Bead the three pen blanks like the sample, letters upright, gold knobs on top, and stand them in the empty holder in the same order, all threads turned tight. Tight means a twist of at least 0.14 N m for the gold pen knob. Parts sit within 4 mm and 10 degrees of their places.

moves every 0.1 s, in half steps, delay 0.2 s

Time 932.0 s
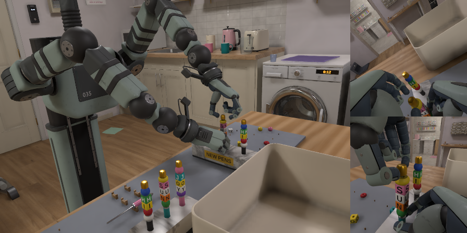C518 R529586432546567558579500438002t514527604i514548606m506537557r492535550e437507430 L530565431489597477409500542017t514481591i514441592m505463562r492466555e485479506

L493506499500436500500t500495498i500505498m500500499r500500499
L496504500500466500500t500498500i500501500m501500500r500500501e493530468
L496502502500488500500t500498499i500503499m500500499r500500499
Rt499505499 Lt500501501i500499501m500500501r500500501
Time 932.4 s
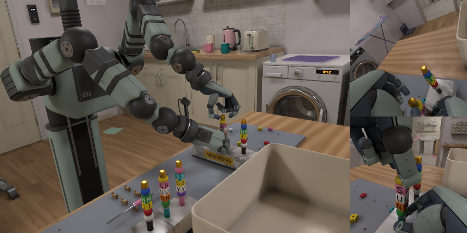C518 R529586431546567558579500438002t514527604i514548606m506537557r492535550e437507430 L530566431505597475402500480014t514479590i514443591m505463562r492466555e474485492

Lt501500500i500502500
Lt500501501i500499501
hold
L497498499
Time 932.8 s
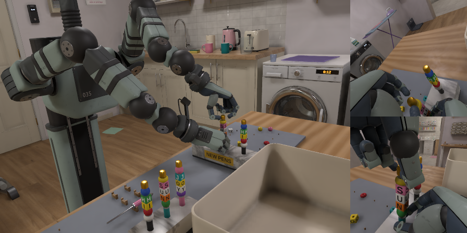C518 R529586432546567558579500438002t513527605i514548606m506537557r492535550e437507430 L530566431507597475403500474012t514478590i514444591m505464562r492466555e474486490

hold
hold
hold
Lt500496500i500503500
L496500502t500495500i500505500
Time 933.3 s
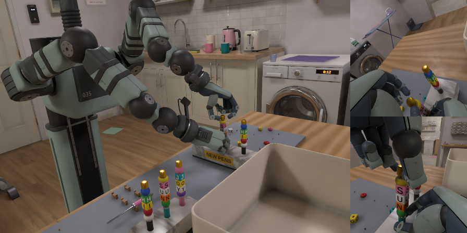C518 R529586432546567558579500438002t513527605i514548606m506537557r492535550e437507430 L530566431507597475403500475012t514478591i515443592m505463563r492466556e474486490

hold
Li500505500
Lt500498500i500505500
Li500505500
Lt500498500i501505500
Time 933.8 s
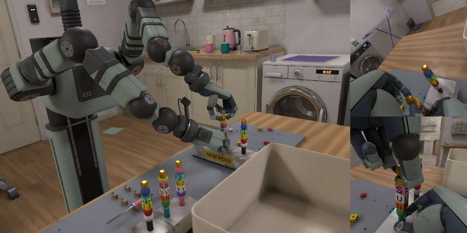C518 R529586432546567558579500438002t513528605i514548606m506537557r492535550e437507430 L530566431507597475403500475006t514474591i515448592m505463563r492466556e474486490

Lt500500499i500502499
Lt501496497i501505497m500500498r500500498
Lt501492495i501508494m500500497
Li502508495r500500497
